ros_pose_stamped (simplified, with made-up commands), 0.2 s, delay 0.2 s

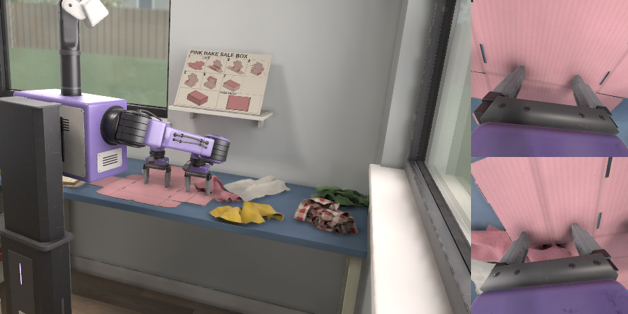R 561 -177 19, 7 0 -100, -15 99 -1, 85. L 540 32 15, 1 0 -100, -19 98 0, 94. Base. Camera -895 -1071 629, 87 43 -25, 46 -89 7
right_pose: {position: {x: 0.5607, y: -0.1768, z: 0.0188}, orientation: {x: -0.076, y: 0.997, z: -0.002, w: 0.034}}
right_gripper: {position: 0.0846}
left_pose: {position: {x: 0.5400, y: 0.0320, z: 0.0148}, orientation: {x: -0.095, y: 0.995, z: 0.000, w: 0.003}}
left_gripper: {position: 0.0940}
base: {forward: 0.0000, left: 0.0000, turn_left: 0.000}

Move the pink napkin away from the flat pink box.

right_pose: {position: {x: 0.5844, y: -0.1809, z: 0.0178}, orientation: {x: -0.079, y: 0.996, z: 0.024, w: 0.033}}
right_gripper: {position: 0.0728}
left_pose: {position: {x: 0.5401, y: 0.0322, z: -0.0003}, orientation: {x: -0.093, y: 0.996, z: 0.001, w: -0.001}}
